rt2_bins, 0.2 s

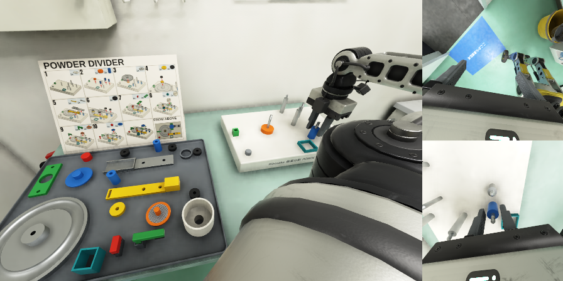R 138 -612 86, 0 0 -100, -90 43 0, 33. L 215 440 198, 0 0 -100, 0 -100 0, 110. Base. Head -47 42. Camera 97 -61 422, 51 -55 -67, -73 -68 0

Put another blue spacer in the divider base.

0 128 128 148 128 128 128 179 128 128 128 128 128 128 0 128 128 128 128 128
